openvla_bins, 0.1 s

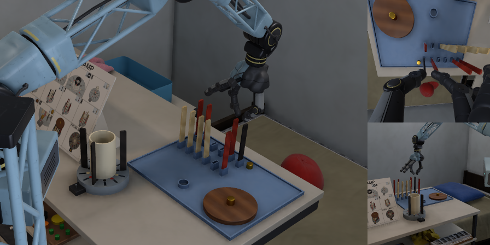R 180 -31 1739, -15 81 57, -67 -50 55, 10, tips 0 -18 176, 30 124 157, 0 16 178, -30 122 159. Base. Camera 1053, 5 -86 -51

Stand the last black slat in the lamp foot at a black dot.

130 131 130 128 128 128 16 128 128 128 128 128 128 128 128 128 128 128 128 128 128 128
